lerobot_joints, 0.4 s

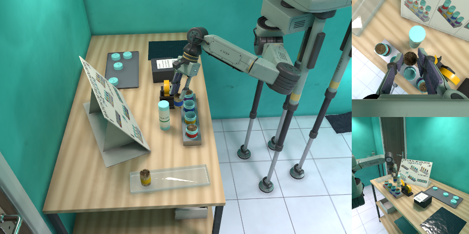R joints -70 99 70 121 97 95 -73, 709 98 171, 40 17 -90, 39 -92 0, 35. Torso joints 620. Base. Camera 1075 1052 1031, -25 -67 -70, -93 36 -2
{"j1.pos": -69.9, "j2.pos": 99.2, "j3.pos": 70.2, "j4.pos": 120.5, "j5.pos": 96.9, "j6.pos": 95.2, "j7.pos": -73.2, "grip.pos": 29, "t1.pos": 619.8, "forward.pos": 0.0, "left.pos": 0.0, "turn_left.pos": 0.0}

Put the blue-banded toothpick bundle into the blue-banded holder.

{"j1.pos": -72.7, "j2.pos": 99.4, "j3.pos": 67.6, "j4.pos": 129.3, "j5.pos": 94.1, "j6.pos": 96.9, "j7.pos": -79.5, "grip.pos": 22, "t1.pos": 619.8, "forward.pos": -0.1, "left.pos": 0.0, "turn_left.pos": 0.0}
